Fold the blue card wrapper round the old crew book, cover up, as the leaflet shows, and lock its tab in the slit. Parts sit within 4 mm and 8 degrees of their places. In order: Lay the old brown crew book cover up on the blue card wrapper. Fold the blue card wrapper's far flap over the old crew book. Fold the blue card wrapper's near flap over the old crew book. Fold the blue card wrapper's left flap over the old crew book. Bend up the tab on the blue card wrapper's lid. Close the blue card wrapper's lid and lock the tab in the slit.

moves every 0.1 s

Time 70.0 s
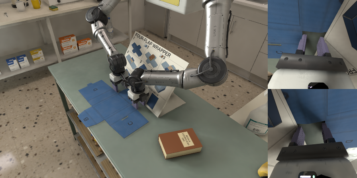C540 R478681461503600502421504439053e442601526 L505681426505600503579494561034e574607396

hold
R494503496500499500508 L494504495500500501508
hold
hold
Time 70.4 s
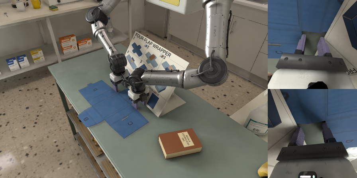C540 R478681461502600502420503440056e442602526 L505681426504600504579494561037e574607396

hold
R493503496
hold
hold
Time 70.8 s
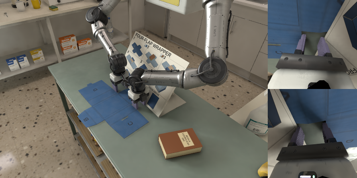C540 R478681461502600502420503439057e442602526 L505681426505600504579494561038e574607396

hold
hold
hold
hold
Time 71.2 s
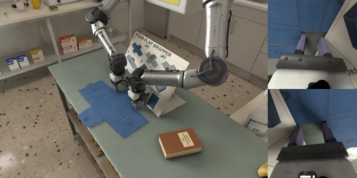C540 R478681461502600502420503439057e442602526 L505681426505600504579494561038e574607396

hold
hold
hold
hold
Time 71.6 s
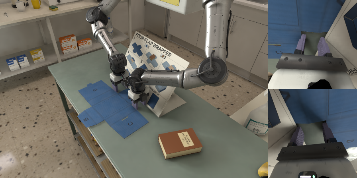C540 R478681461502600502421503439058e442602526 L505681426505600504579494561039e574607396

hold
hold
hold
hold
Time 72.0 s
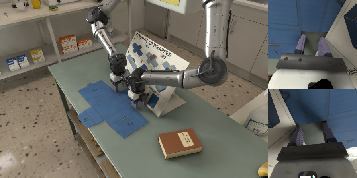C540 R478681461502600502421503439058e442602526 L505681426505600504579494561039e574607396

hold
hold
hold
hold
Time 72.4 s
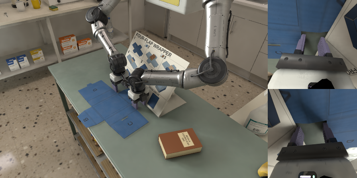C540 R478681461502600502421503439058e442602526 L505681426504600504579494561039e574607396

hold
hold
hold
hold
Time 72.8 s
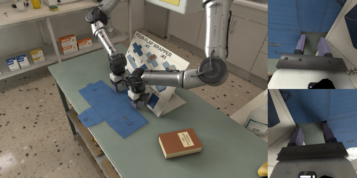C540 R478681461502600502421503439059e442602526 L505681426504600503579494561039e574607396

hold
hold
hold
hold
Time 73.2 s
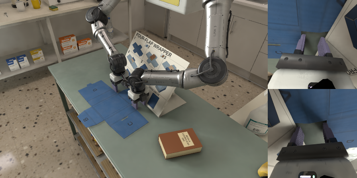C540 R478681461503600502421503439059e442602526 L505681426504600503579494561039e574607396

hold
hold
hold
hold
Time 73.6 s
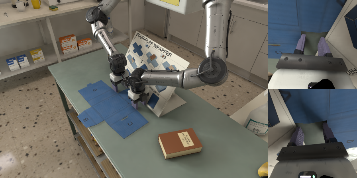C540 R478681461503600502421503439059e442602526 L505681426504600503579494561040e574607396

hold
hold
hold
hold
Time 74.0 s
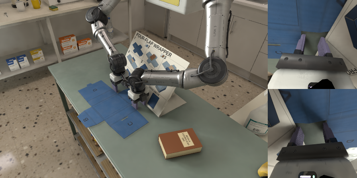C540 R478681461503600502421503439059e442602526 L505681426504600503579494561040e574607396

hold
hold
hold
hold
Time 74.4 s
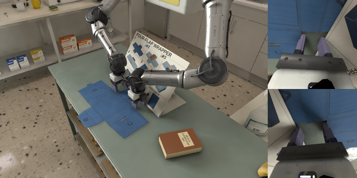C540 R478681461503600502421503439059e442602526 L505681426504600503579494561040e574607396

hold
hold
hold
hold
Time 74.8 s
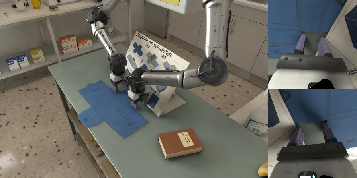C540 R478681461503600502421503439059e442602526 L505681426504600503579494561040e574607396

hold
hold
hold
hold
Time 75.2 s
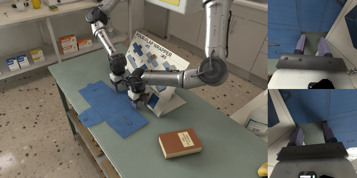C540 R478681461503600502421503439059e442602526 L505681426504600503579494561040e574607396

hold
hold
hold
hold
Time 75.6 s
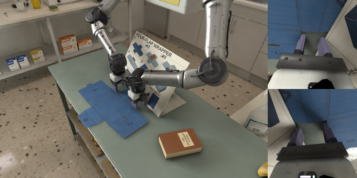C540 R478681461503600502421503439059e442602526 L505681426504600503579494561040e574607396

hold
hold
hold
hold
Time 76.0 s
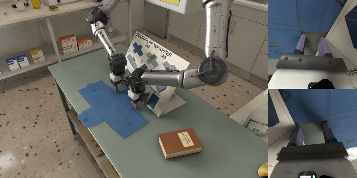C540 R478681461503600502421503439059e442602526 L505681426504600503579494561040e574607396

hold
hold
hold
hold
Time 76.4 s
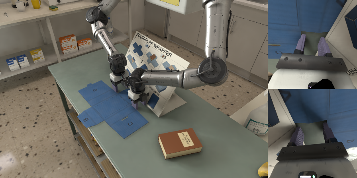C540 R478681461502600502421503439059e442602526 L505681426504600503579494561040e574607396

hold
hold
hold
hold
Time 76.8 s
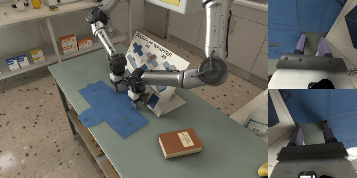C540 R478681461502600502421503439059e442602526 L505681426504600503579494561040e574607396

hold
hold
hold
hold
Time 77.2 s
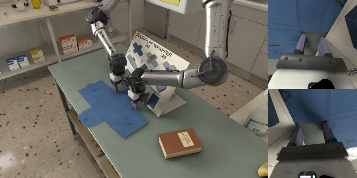C540 R478681461502600502421503439059e442602526 L505681426504600503579494561040e574607396

R495503497500500500507 L495504496500500500508
R496502498500500500512 L497503497500500500513
hold
R494502497500500500517 L495503496500500500517
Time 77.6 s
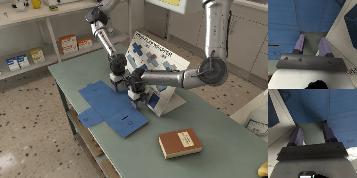C540 R478681461502600502421503439063e442602526 L505681426505600504579494561047e574607396

R493502496 L492503494
R491502495500500500514 L490503492499499501511
R491502496500500500500 L490503492
R492502496500500500513 L491503493500499500512
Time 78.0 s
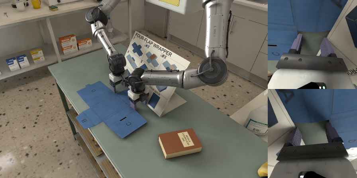C540 R477681460503600502421503439075e442601526 L504681425504600503579495561057e574607396

R493502497 L492503494
R491502496500500500510 L490503493500499500510
R490502495 L489504491
R489502494500500500503 L489504492500500500507
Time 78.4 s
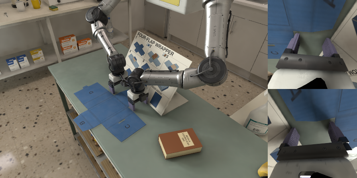C540 R477681460503600502421503439091e442601526 L504681425504600503579494561070e573607396

R490502495 L490504492
R490502495e499497496 L490504493
R491502496 L491504493500500500500
R491502496 L490504493
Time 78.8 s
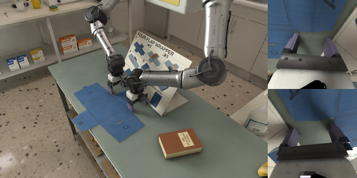C540 R476681459502600502421503439093e442600525 L503681424504600503579495561075e572607396

R489502494 L489504492
R487502492 L488503491
R484502490 L486503490
R483502489 L486503489e489498499
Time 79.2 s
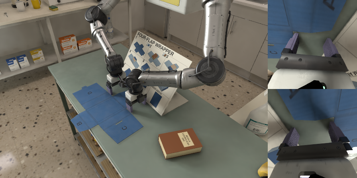C540 R474681457502600502421503439092e442600524 L501681423504600503579495561075e571607396

R484502490 L487503490
R486502491 L488503491
R487502492 L489503492
R487501492 L489503492
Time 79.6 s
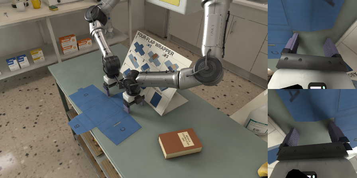C540 R470681455502600502421503439093e442599522 L498681421504600503579495561075e569606396

R491499495 L492501494
R497496499501500499460 L496497497500500500460
R503489502501500499460 L501490502500500499460
R503482502500500500460 L503483502500500499460
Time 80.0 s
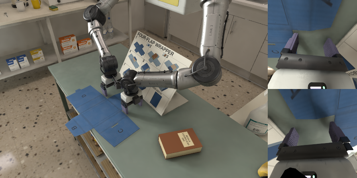C540 R468679454503600503421504439091e441598522 L497679420504600503579495561078e568605395

R495472496500500500460 L496472497501500500460
R488465491500500500460 L489465491500500500460
R488466490500500500460 L487466489500500500460
R490473493500500500460 L490473493500500500460
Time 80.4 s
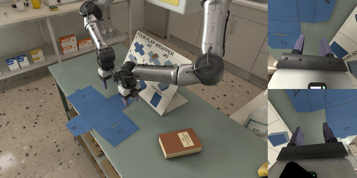C540 R465665451502600502421503439055e436592522 L493665417504600503579495561042e567601391

R496486497500500500460 L496486497500500500460
R499496499500500500460 L499496500500500500467
R501500500500500500461
hold
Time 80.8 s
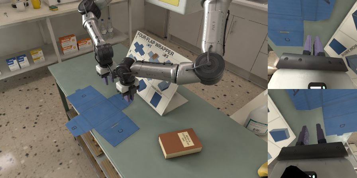C540 R464661450502600502421503439021e435590522 L492661416504600503579495561006e567599390

hold
hold
hold
hold
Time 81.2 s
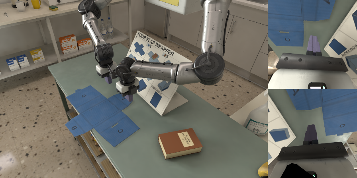C540 R464661450502600502421503439000e435590522 L492661416504600503579495561000e567599390

B501500503
B505500510
L500500499 B510500521
R499500498 B515500532
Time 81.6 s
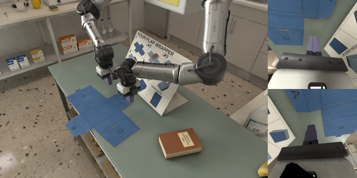C540 R464661447502600502423503437000e433590517 L494662414504600503577495564000e569599389

B520499543
B525498552
B529497560
B532495567
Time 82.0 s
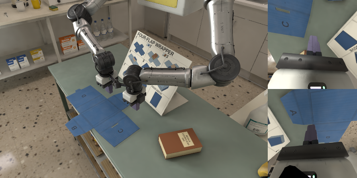C540 R467661428502600502433503426000e426590494 L501661400503600504567495574000e579599387

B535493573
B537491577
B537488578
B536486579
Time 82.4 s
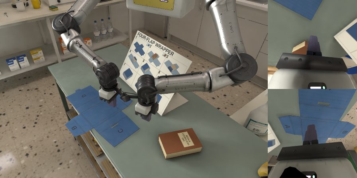C540 R474661403501600503452503412000e419590458 L514661383502600504548495588000e593599389

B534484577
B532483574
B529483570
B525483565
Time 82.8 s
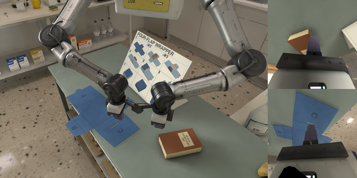C540 R484661384501600503473503404000e418590425 L527661373501600505527495596000e603599397

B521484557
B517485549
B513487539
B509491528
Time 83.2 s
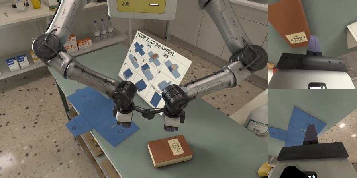C540 R492661374500600503488503401000e421590405 L536661371501600505512495599000e607599405

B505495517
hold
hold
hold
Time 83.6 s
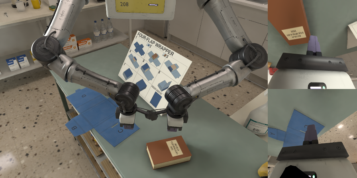C540 R494661373500600503491503400000e421590401 L538661371501600505509495599000e608599407

hold
R500500499500499500500 L501500500500499500500
R503500499500493498500 L503500500500492501500
R506501497500486496500 L506501500499485503500
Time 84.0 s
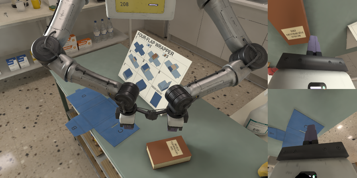C540 R494661373501600503495503400000e422590401 L538662371500600505504495600000e609599408

R508501496500482495500 L510501500499483503500
R509501495500482495500 L513501500499482503500
R510501494500482496500 L513501499499482504500
R510502494499482496500 L513502500500482504500
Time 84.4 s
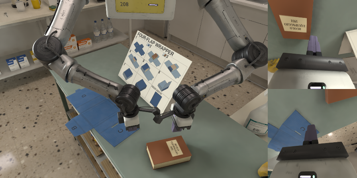C540 R498662371507600504522503402000e424589400 L543662370494600502478496598000e614600413

R510502494499482495500 L513501500500482504500
R509501495499483495500 L513501500500482504500
R510501494498483495500 L513502500501482504500
R510502494498483495500 L514502500501482504500
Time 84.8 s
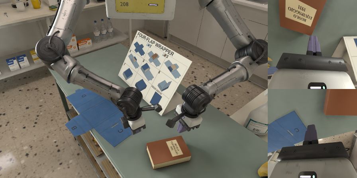C540 R502662368513599505547498412000e427589399 L549663371487599500453493588000e619600418

R510502495498482495500 L513501500501483504500
R510501495498482495500 L513501500501483504500
R510501494497483495500 L513502500502482504500
R509502494497483495500 L513502500502482504500
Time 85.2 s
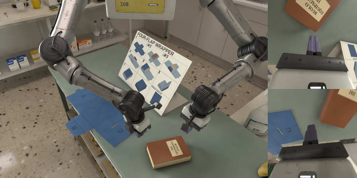C540 R506663366519598506568491427000e430589398 L555663370481598498432488572000e624600424

R510502495497483494500e507498497 L513502500502483504500
R510502495496483494500 L513502500502483504500
R510502494496483495500 L513501499503482505500
R510502494496483495500 L513502500503482505500
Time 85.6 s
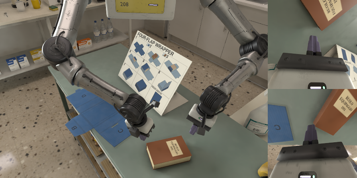C540 R511664363525597507584482448000e433589397 L560664370476597496416481551000e627599429

R510502495496483495500 L513502500503483505500
R509502495496483495500 L513502500504483505500
R509502494495483494500 L513502500504483505500
R510502495495483494500 L513503500504483505500
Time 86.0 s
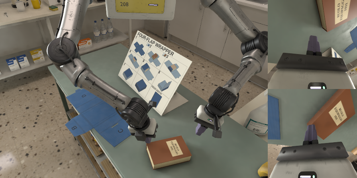C540 R515665361531595508592472473000e437590398 L566665370470595494408472527000e631598433

R509503495495483495500 L513503500504483505500
R510503494494483494500 L513503500505483505500
R510503494494484494500 L512504500505484505500
R508504496494484495500 L512504500505484506500
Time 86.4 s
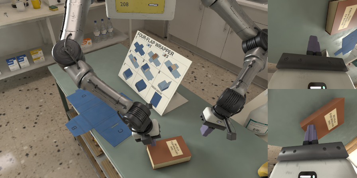C540 R519666359537592509593463499000e441592398 L572666370464593492407464501000e633598437

R506505497494484495500 L509504500505483506500
R504504498494485494500 L506504500505484505500
R502502499496491496500 L501503500503491503500
R499501500498497499500
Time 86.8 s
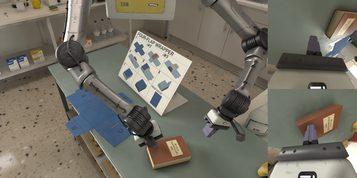C540 R521668358542590510588457520000e443594399 L574668370459591490412458479000e634598440

R500500500 L500500500
L501500500500500500500
hold
B505495499
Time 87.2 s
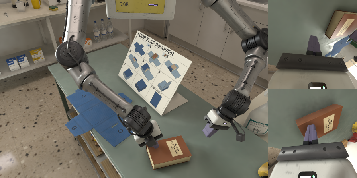C540 R521668358542590509588457521000e442594399 L574668370459591490412458479000e634598440

B513486498
B523475497
B531466496
B537460496
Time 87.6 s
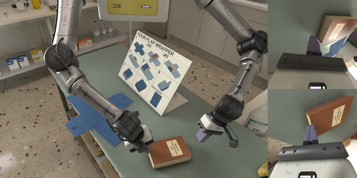C540 R510668350542590509588457520000e431594392 L563668362459591491412458479000e623598431

B540456495
R500500499 B541455495
B540457495
L500500500 B537461495
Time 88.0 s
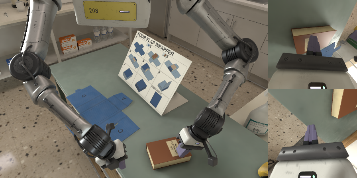C540 R487668334542591508589458519000e410594378 L540668345459591491411458481000e602598414

B531467496
B523476497
B514486498
hold
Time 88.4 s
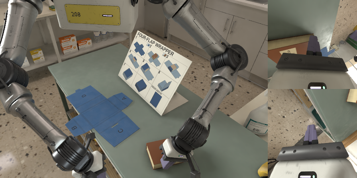C540 R473668324542591508589458518000e396594369 L526668335459591492411458482000e589598403

hold
hold
hold
hold
